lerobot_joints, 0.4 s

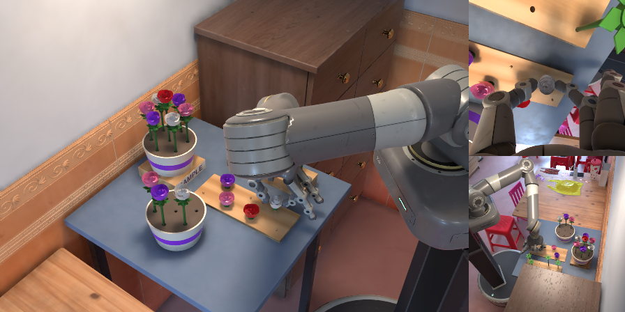R joints -17 84 -60 130 82 75 72, 317 -243 835, -3 2 -100, -89 45 4, 31, tips 0 -30 175, 30 108 170, 0 25 177, -30 102 173. Torso joints 892. Base. Camera 574 713 1827, -11 -75 -65, -99 15 0
{"j1.pos": -16.9, "j2.pos": 83.9, "j3.pos": -59.7, "j4.pos": 130.2, "j5.pos": 82.3, "j6.pos": 74.8, "j7.pos": 71.8, "grip.pos": 21, "thumb_x.pos": 0.0, "thumb_y.pos": -29.7, "thumb_z.pos": 175.3, "index_x.pos": 30.3, "index_y.pos": 108.3, "index_z.pos": 170.1, "middle_x.pos": 0.0, "middle_y.pos": 25.1, "middle_z.pos": 177.4, "ring_x.pos": -30.3, "ring_y.pos": 101.8, "ring_z.pos": 173.3, "t1.pos": 892.0, "forward.pos": 0.0, "left.pos": 0.0, "turn_left.pos": 0.0}

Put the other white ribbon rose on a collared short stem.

{"j1.pos": -16.1, "j2.pos": 75.8, "j3.pos": -68.0, "j4.pos": 134.8, "j5.pos": 71.6, "j6.pos": 76.1, "j7.pos": 65.2, "grip.pos": 21, "thumb_x.pos": 0.0, "thumb_y.pos": -29.3, "thumb_z.pos": 175.8, "index_x.pos": 30.3, "index_y.pos": 117.2, "index_z.pos": 163.1, "middle_x.pos": 0.0, "middle_y.pos": 25.5, "middle_z.pos": 177.5, "ring_x.pos": -30.3, "ring_y.pos": 111.7, "ring_z.pos": 166.9, "t1.pos": 892.2, "forward.pos": 0.0, "left.pos": 0.0, "turn_left.pos": 0.0}
